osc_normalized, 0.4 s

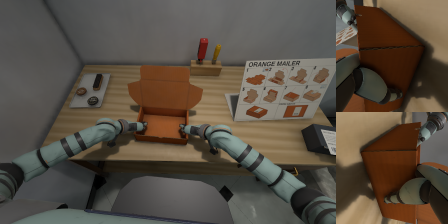R 430 -62 30, 61 4 -79, 3 100 7, 7, tips 11 41 104, 17 60 105, 3 60 105. L 431 181 22, 63 4 -78, -8 100 0, 6, tips 9 -29 105, 18 -46 104, 3 -48 104. Base. Head 5 52. Camera 104 6 654, 55 6 -83, 9 -100 -1

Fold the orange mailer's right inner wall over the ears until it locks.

[-0.008, 0.003, -0.052, -0.035, -0.053, 0.005, 1.00, 0.000, 0.000, 0.000, 0.000, 0.000, 0.000, 0.000, 0.000, 0.000, -0.010, -0.011, -0.024, -0.003, -0.029, -0.013, 1.00, 0.000, 0.000, 0.000, 0.000, 0.000, 0.000, 0.000, 0.000, 0.000, 0.000, 0.000, 0.000, 0.000, 0.000]
